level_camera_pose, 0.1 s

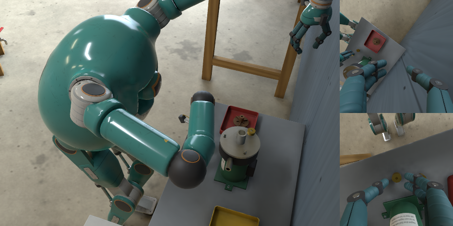R 106 1057 817, 0 100 -1, 57 1 82, 33, tips 0 -25 145, 12 25 147, -12 24 147. L 431 727 974, 2 100 1, 97 -2 23, 42, tips 0 30 145, 12 -29 147, -12 -29 147. Base. Camera 1098, 1 73 69, 100 -1 0
R526764454500600499557501582033t500500500i500500500m500500500 L608682494502600501597498523042t500500500i500500500m500500500 B500500500

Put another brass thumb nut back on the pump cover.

R526765454500600499557500582033 Lm500499500
